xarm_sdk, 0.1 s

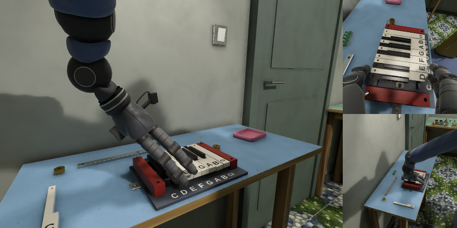R 486 -639 847, -57 -10 -81, -23 97 4, 151, tips 0 -88 177, 15 85 179, -15 86 179. Base. Camera 608 -241 1047, -33 -92 -20, -94 34 -1
arm.set_servo_cartesian([486.0, -639.3, 847.0, 177.0, -35.5, -164.9])
arm.set_gripper_position(841)
arm.move_thumb(0.0, -87.6, 177.0)
arm.move_index(15.2, 85.5, 179.0)
arm.move_middle(-15.2, 85.6, 178.5)
base.move(0.0, 0.0, 0.0)

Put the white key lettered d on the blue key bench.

arm.set_servo_cartesian([487.0, -638.7, 843.9, 177.2, -35.4, -165.0])
arm.set_gripper_position(737)
arm.move_thumb(0.0, -76.6, 177.0)
arm.move_index(15.2, 75.5, 178.0)
arm.move_middle(-15.2, 74.6, 178.5)
base.move(0.1, 0.0, 0.0)
